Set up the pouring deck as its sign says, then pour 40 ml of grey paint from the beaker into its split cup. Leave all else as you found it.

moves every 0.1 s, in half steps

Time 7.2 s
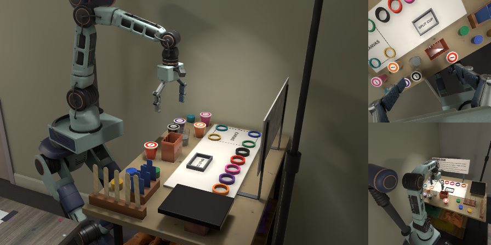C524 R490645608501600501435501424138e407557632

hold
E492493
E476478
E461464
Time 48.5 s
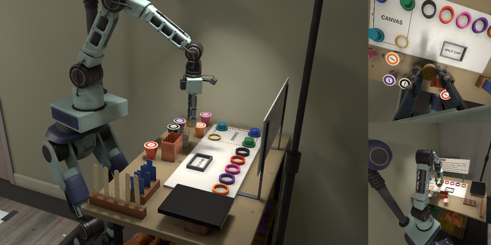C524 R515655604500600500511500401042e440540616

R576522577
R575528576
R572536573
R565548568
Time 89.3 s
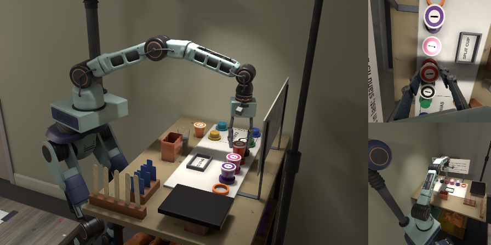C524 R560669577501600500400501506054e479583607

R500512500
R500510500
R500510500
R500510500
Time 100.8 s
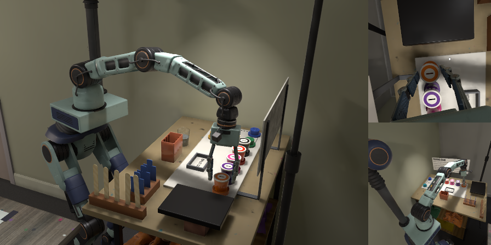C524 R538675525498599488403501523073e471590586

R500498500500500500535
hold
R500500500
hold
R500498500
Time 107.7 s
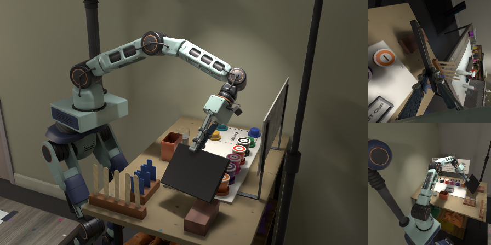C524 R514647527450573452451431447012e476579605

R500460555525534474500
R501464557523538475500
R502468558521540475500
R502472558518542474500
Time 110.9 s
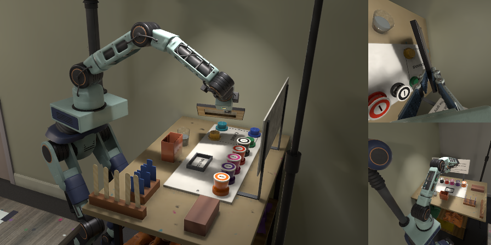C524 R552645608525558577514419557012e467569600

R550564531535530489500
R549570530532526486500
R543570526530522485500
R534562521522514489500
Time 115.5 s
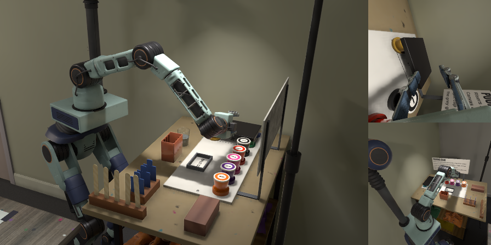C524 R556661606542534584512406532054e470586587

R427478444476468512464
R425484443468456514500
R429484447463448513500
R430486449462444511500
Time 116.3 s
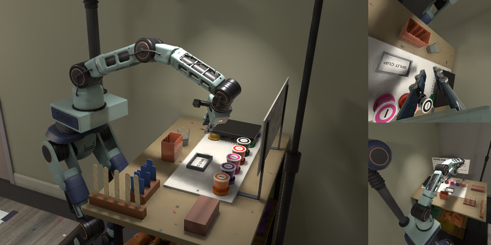C524 R526655584481577561478436574025e471582592

R432488445468442493500
R432488445468442490500
R432488445470440486500e474422556
R429488445473440484500
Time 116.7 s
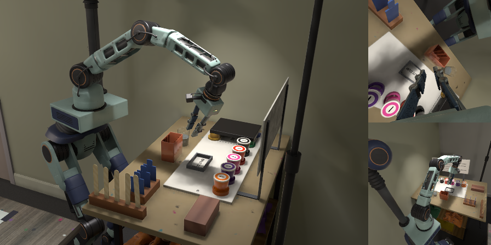C524 R512653572470590531442457569025e467569601

R430488442474438482500
R431488443479438481500
R432488445483440483500
R430488442484440482500
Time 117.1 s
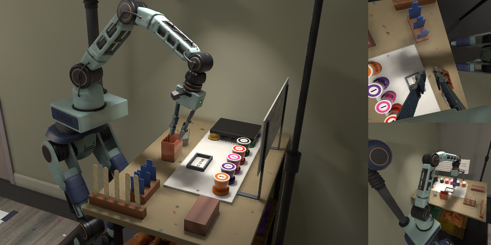C524 R496650559475597504412476542025e454551609

R430488442489440481500
R428488443493438482500
R431490443497438484500
R430490442497438484500
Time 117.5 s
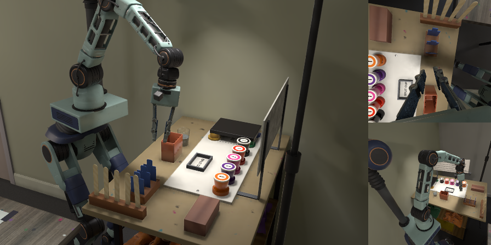C524 R481648547491599491400491498025e437540611

R427488441498440486500
R428488443501440489500
R428490443502438493500
R427492441502436493500
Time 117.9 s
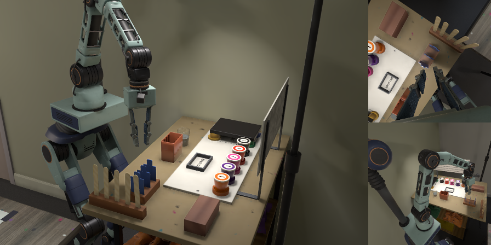C524 R465646534503599490411499455025e424536608

R425492443502438496500
R424492441502438499500
R423494440502438499500
R423494440500442500500
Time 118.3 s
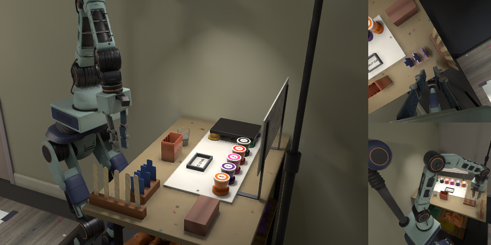C524 R449644521510599494440501420025e417536601

R423496440498452501500
R429500445498466501500
R439504452500480500500
R451508460500490500500
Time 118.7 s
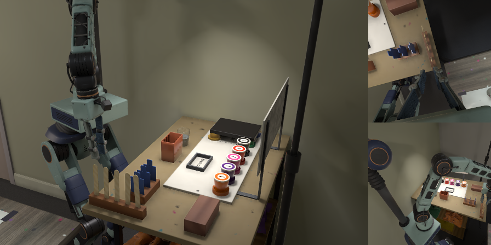C524 R434644510511599496459501409025e413539593

R471514478
R491514492
R499510498498500501500
hold
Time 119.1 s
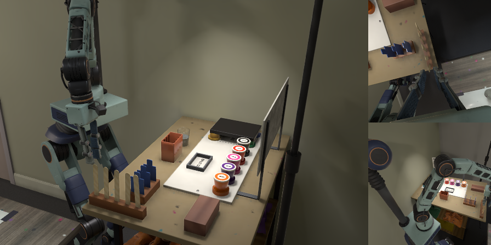C524 R432647508510599496460500408025e412541589

hold
hold
hold
R501514502
R503530503
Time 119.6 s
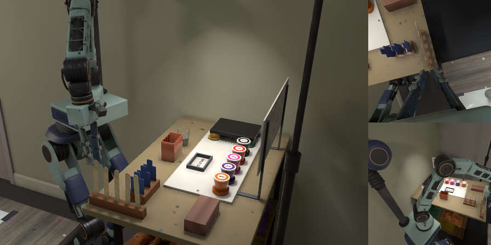C524 R432649508510599496460500408025e413541589

R503548503
R500558503
R498562501
R500556500
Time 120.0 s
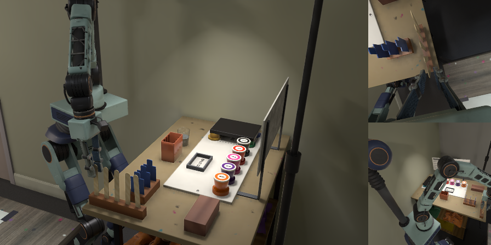C524 R432661508510599496460500408025e414544585

R500542500
R500526500
R500512500
R500504500
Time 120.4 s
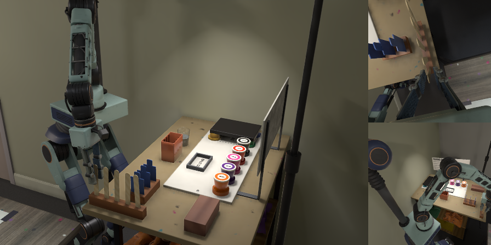C524 R432666508510599496460500408025e414546582

hold
hold
hold
R500500500500500500474
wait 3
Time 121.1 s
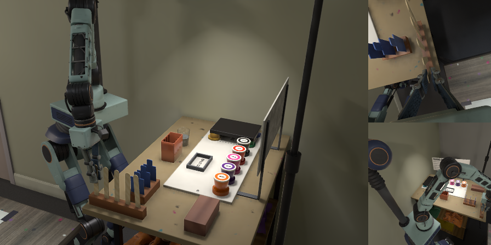C524 R432666508510599496460500408006e414546582

hold
hold
R500492500
R500480500
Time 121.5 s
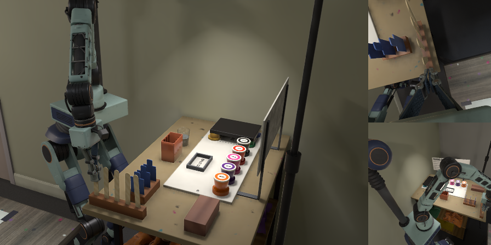C524 R432666508510599496460500408001e414546582

R500462500
R500448500
R501430502
R505416503
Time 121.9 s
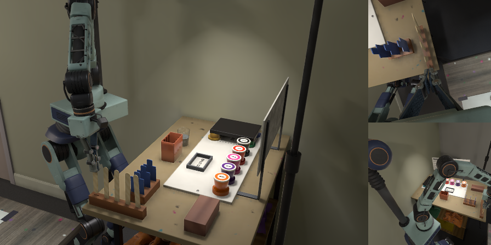C524 R432655508510599495460500408001e413542587

R519408510
R539414525
R561430538500502500500
R578450549
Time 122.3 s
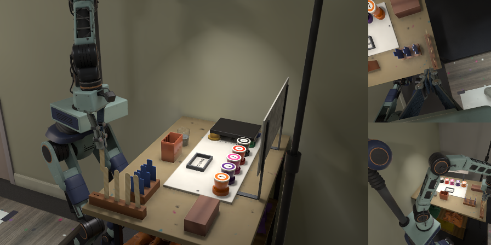C524 R440636513510599495459500409001e413537597

R585470554
R590480557503502500500
R593486557
R593492557500502500500
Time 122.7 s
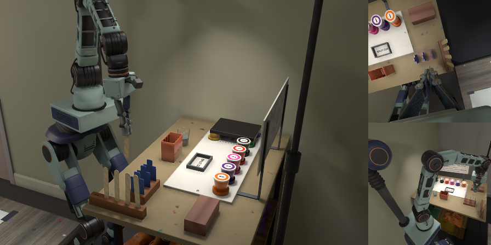C524 R459631525510599496458500409001e416535604

R593496557
R593498557500502497500
R593500557
R594500559502502499500
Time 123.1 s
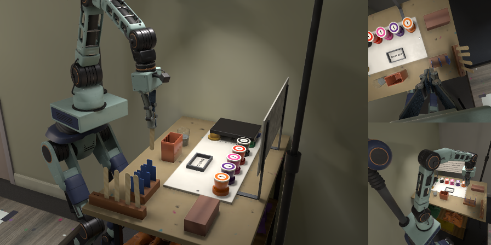C524 R479631538510599495457500410001e421535607

R594502559500502500500
R593504557500502500500
R594504559
R593504557502502499500
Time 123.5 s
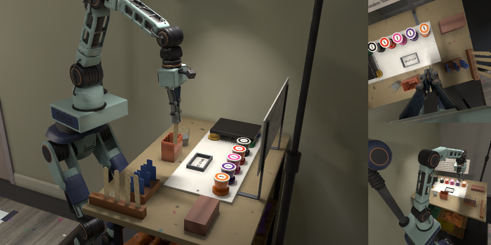C524 R500631551509599496455500410001e429537608

R592506559
R592506559499502498500
R596506560499504498500
R594508559
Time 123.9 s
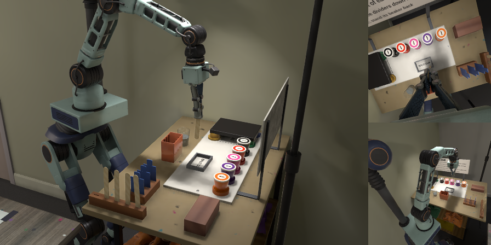C524 R520632564509599495454500411001e439541609

R593508557502502499500
R592508556500504497500
R593510557
R594510559499502498500
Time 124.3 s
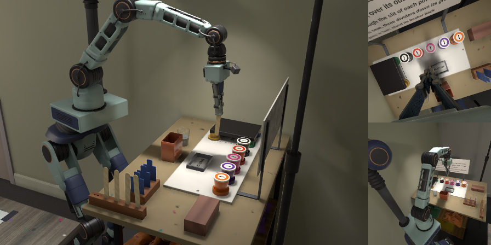C524 R540634576510599495452501413001e452549610

R593512557
R593514557
R585518554
R575520549
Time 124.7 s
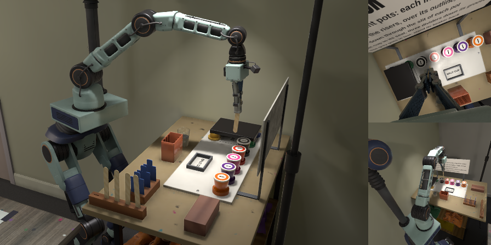C524 R559637589509599495451500413001e468563613

R558524535
R537534521
R518536509
R507528502
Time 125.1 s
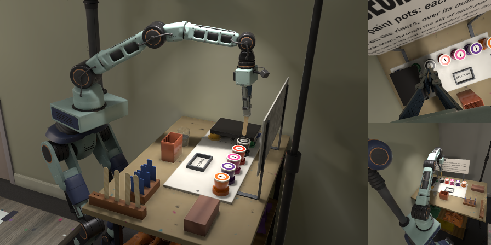C524 R568644594509599495451500413001e475573615

R501516502
R498506501
hold
hold
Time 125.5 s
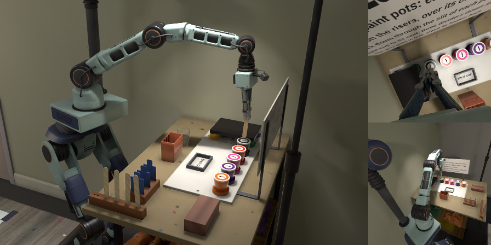C524 R568646595510599495451501413001e475573615

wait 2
R502502499
R502508499
R499512498
R499512498
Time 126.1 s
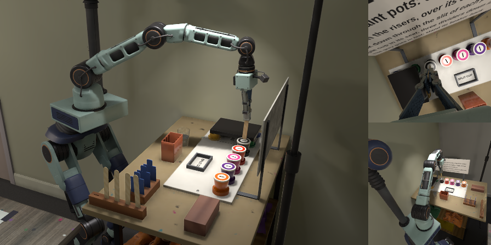C524 R568647594510599495451501413001e476573615

R500510500
R500512500
R498512501
R498512501
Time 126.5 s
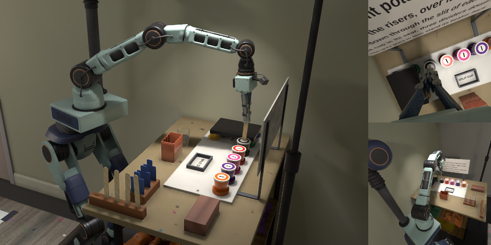C524 R568650594510599495451501413001e476573615

R500510500
R500512500
R500512500
R500512500
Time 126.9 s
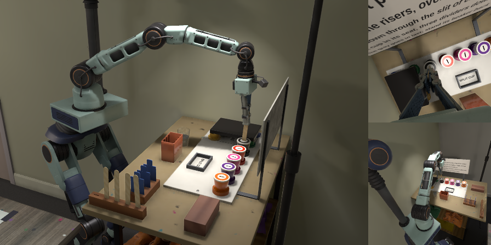C524 R568652594510599495451501413001e476573615

R500510500
R500512500
R500512500
R498512501
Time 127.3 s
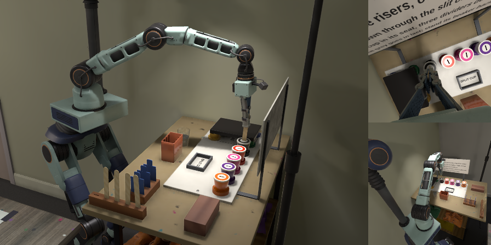C524 R568655594510599495451501413001e476574615

R498510501
R500510500
R500512500
R500512500
